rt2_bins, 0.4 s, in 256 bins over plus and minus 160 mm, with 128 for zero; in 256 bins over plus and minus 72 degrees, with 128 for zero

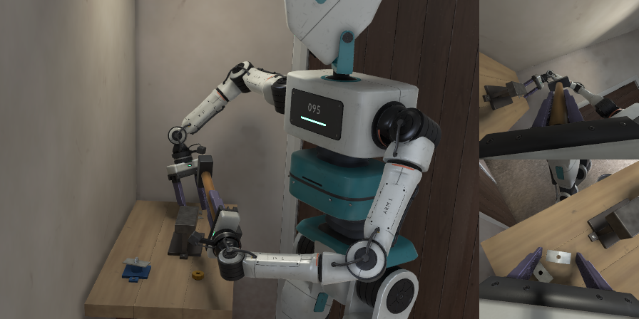R 181 -555 778, -11 32 -94, 95 32 0, 86. L 348 -149 974, -31 -92 25, -12 30 95, 25. Base. Camera 1114 1181 1533, -52 -81 -28, -85 53 4

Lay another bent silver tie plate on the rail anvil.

0 127 128 121 128 128 128 84 128 128 128 128 128 128 255 128 128 128
